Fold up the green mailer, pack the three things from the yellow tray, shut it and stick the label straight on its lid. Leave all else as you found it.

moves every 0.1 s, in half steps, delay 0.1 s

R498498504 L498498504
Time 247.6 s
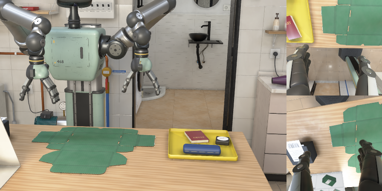C515 R394608640500600500599500488126t500425645i523574647m500574647r477574647e344519696 L501602659500600499401500512126t500576645i523426647m500426647r477426647e528511728

R498496504 L499494503
R499488503e503492498 L499486503e497488495
R498476501e503478498 L497476502e498476494
R497464502e503468498 L498464504e498466494
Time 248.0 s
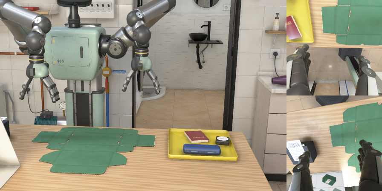C515 R394606640500600500599500488126t500425645i523574647m500574647r477574647e344518696 L501600659500600500401500512126t500576645i523426647m500426647r477426647e528510728

R498456504e503462498 L498456504e497460495
R498446504e506456501 L499446503e494454499
R498448504e506458501 L499448503e493454497
R498456504e506462498 L498454504e497458495
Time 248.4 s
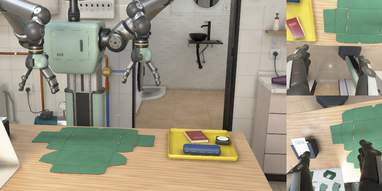C515 R394596640500600500599500488126t500425645i523574647m500574647r477574647e344510696 L501590659500600499401500512126t500576645i523426647m500426647r477426647e527501728

R498460501e505462497 L497458502e498460494
R498458501e505462497 L498458501e498458494
R498456504e503460498 L498456501e497458495
R498458504e503462498 L498458504e498460494
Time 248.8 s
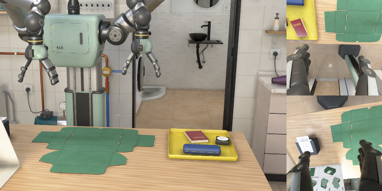C515 R394587640500600500599500488126t500425645i523574647m500574647r477574647e344501696 L501581659500600500401500512126t500576645i523426647m500426647r477426647e527492728

R498458504e503462498 L498458504e498460494
R497458502e503462498 L498456504e497458495
R497458502e504460500 L498456504e497458495
R498458504e504460500 L497458502e497458495
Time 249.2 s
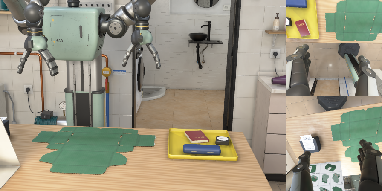C515 R394578640500600500599500488126t500425645i523574647m500574647r477574647e344491696 L501572659500600500401500512126t500576645i523426647m500426647r477426647e527483728

R499458503e505464497 L498460501e498460494
R499458503e505462497 L499456503e498460494
R498460504e503462498 L498458504e498460494
R498458504e503462498 L498456504e497458495
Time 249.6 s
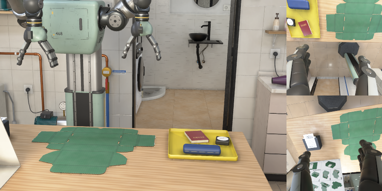C515 R394569640500600500599500488126t500425645i523574647m500574647r477574647e344482696 L501563659500600500401500512126t500576645i523426647m500426647r477426647e527474728

R497456502e503462498 L498456504e497458495
R497464502e504464495 L498462504e500462493
R498474504e503470493 L498474504e501468490
R498486504e502484496 L497486502e499480491
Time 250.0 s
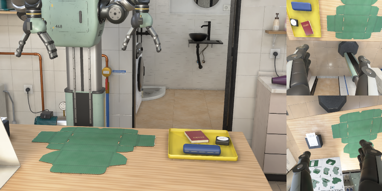C515 R394561640500600500599500488126t500425645i523574647m500574647r477574647e344474696 L501555659500600499401500512126t500576645i523426647m500426647r477426647e528465728

hold
hold
hold
hold
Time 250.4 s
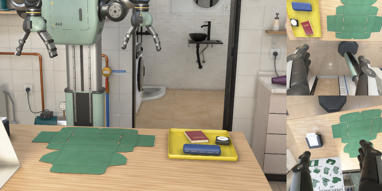C515 R394560639500600500599500488126t500425645i523574647m500574647r477574647e344471696 L501554659500600500401500512126t500576645i523426647m500426647r477426647e528463728

hold
B501503500
B503511502
L501498502 B506522504
